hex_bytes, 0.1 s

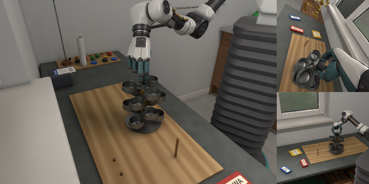R 19 318 628, -1 100 0, -8 0 -100, 38, tips 15 20 124, 24 73 125, 7 73 125, -10 40 66, -21 39 59. Base. Camera 1320, 0 52 85, 100 0 0

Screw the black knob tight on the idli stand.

8008008007F97FE71F99C800800800800800800800800800800800800800800800800800800
